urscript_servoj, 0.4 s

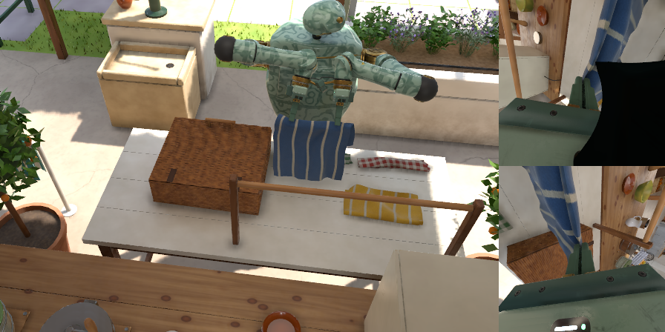R joints 131 19 -95 126 -128 115 153, 392 -64 347, 57 -15 -81, 82 11 56, 2. L joints 112 33 -76 136 125 -129 56, 395 104 348, 61 -1 -79, -79 0 -61, 2. Torso joints 362. Base. Camera 1697 -39 1474, -68 -10 -73, -14 99 0
servoj([2.2935, 0.3295, -1.6624, 2.1987, -2.2427, 2.0140, 2.6628]) # right
rq_move(250) # right
servoj([1.9533, 0.5782, -1.3343, 2.3735, 2.1833, -2.2589, 0.9759]) # left
rq_move(250) # left
set_torso([0.362])
set_base([0.000, 0.000, 0.0000])

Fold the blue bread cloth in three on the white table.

servoj([2.2362, 0.3080, -1.7598, 2.2185, -2.3204, 1.9769, 2.7105]) # right
rq_move(246) # right
servoj([1.8266, 0.5455, -1.3811, 2.3765, 2.0469, -2.2863, 1.0078]) # left
rq_move(246) # left
set_torso([0.361])
set_base([0.000, 0.000, -0.0002])
